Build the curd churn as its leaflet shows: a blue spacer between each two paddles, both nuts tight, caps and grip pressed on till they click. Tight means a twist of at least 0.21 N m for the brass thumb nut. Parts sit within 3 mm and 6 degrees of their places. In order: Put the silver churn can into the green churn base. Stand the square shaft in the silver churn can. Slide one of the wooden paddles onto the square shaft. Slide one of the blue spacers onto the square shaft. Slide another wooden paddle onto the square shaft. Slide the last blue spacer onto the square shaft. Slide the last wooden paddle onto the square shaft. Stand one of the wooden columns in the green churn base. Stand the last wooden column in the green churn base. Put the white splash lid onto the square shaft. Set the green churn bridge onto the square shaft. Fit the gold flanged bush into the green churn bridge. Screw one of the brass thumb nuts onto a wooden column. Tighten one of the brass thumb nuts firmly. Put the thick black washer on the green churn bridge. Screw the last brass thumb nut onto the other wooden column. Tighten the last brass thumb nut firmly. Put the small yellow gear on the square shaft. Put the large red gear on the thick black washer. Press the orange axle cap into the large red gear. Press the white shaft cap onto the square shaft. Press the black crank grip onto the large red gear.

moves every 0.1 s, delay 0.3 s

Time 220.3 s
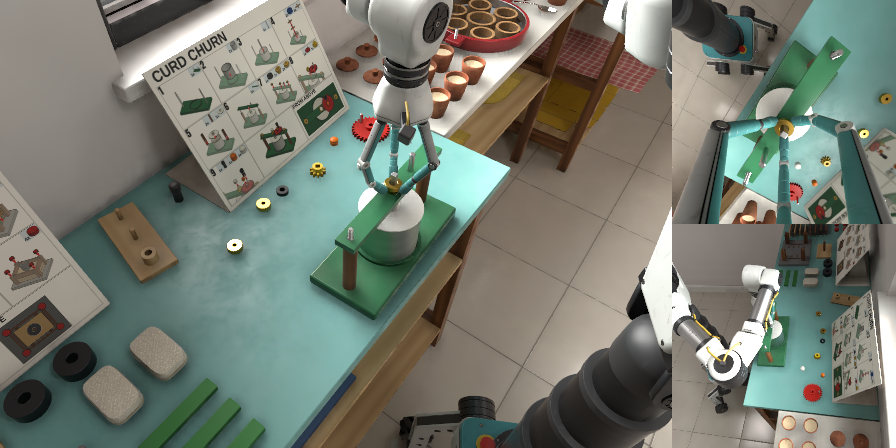C550 R526646395501600500415501553023t500483699i516509699m484510699e583578462

R501500499
R501502499
R501502498
R501502498
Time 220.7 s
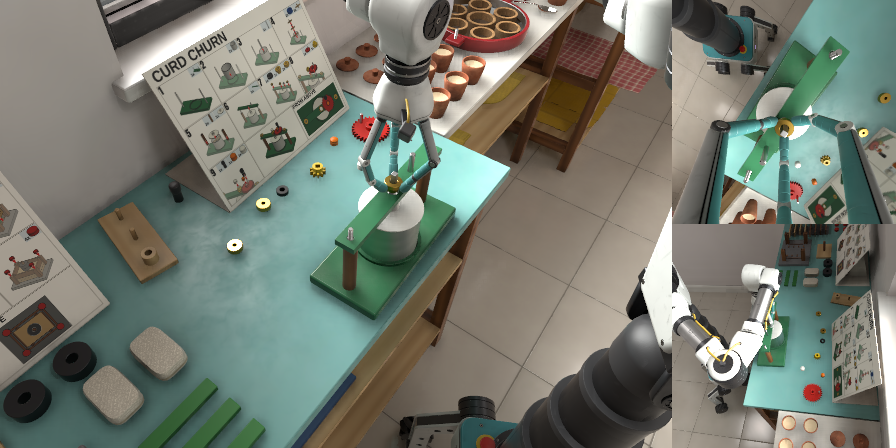C550 R526645396501600500415500553023t500483699i516509699m484510699e583578462

R501502498
R501503499
R500503499
R501499499
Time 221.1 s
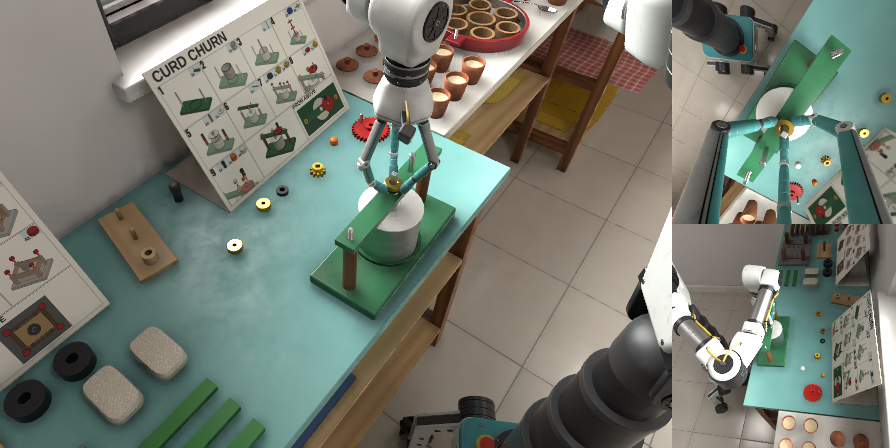C550 R526646396501600500415501553023t500483699i516509699m484510699e583579462

hold
R501498499
hold
Ri480488492m521487492
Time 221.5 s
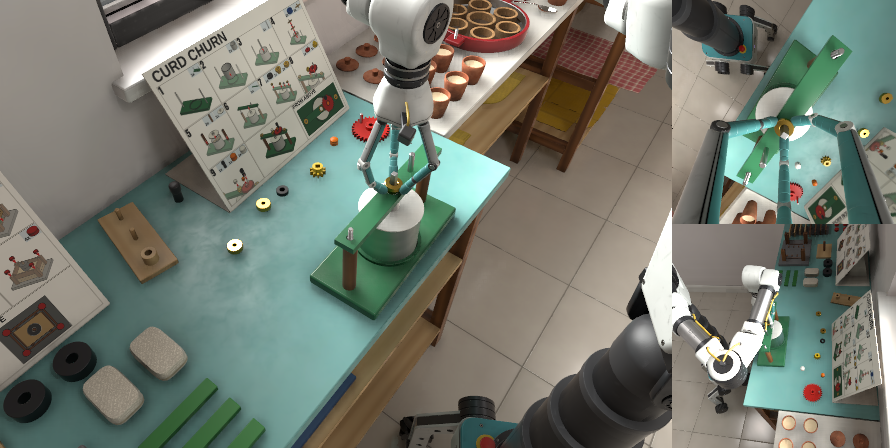C550 R526646396501600500415500553023t500483699i516509699m484510699e583579462

hold
hold
hold
R500497499
R500496499
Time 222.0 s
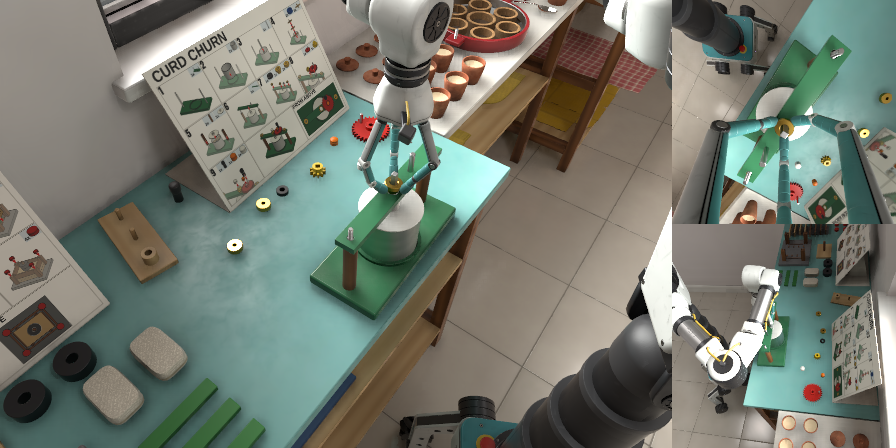C550 R526646396501600500415500553023t500483699i516509699m484509699e583579463

R500495499
hold
R501498498
R501500498
R501501498
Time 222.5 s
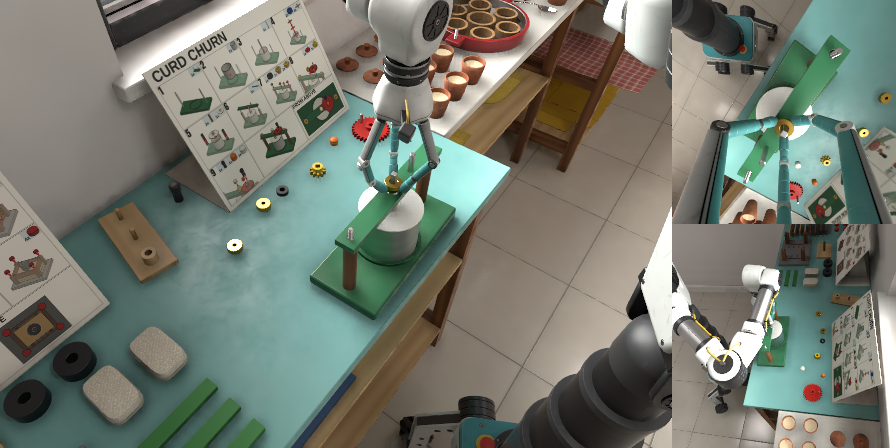C550 R526645396501600500415501553023t500483699i516509699m484509699e583578463

R501502499
R501502499
R501502499
R500502499
